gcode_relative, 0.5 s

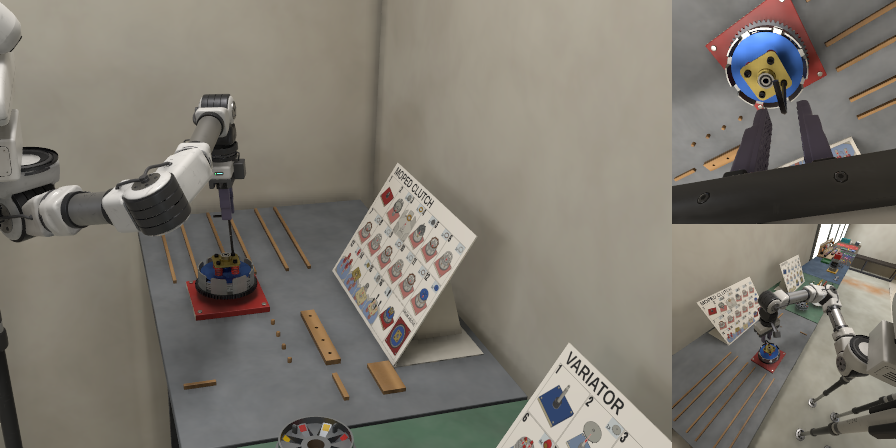R 636 48 202, 7 -2 -100, 32 95 1, 26. Base. Camera 347 -1602 903, 28 87 -40, 95 -30 3

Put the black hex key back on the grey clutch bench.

G91 G1 X-8.7 Y-27.9 Z13.8 A5.5 B13.7 C-33.4 S25.5
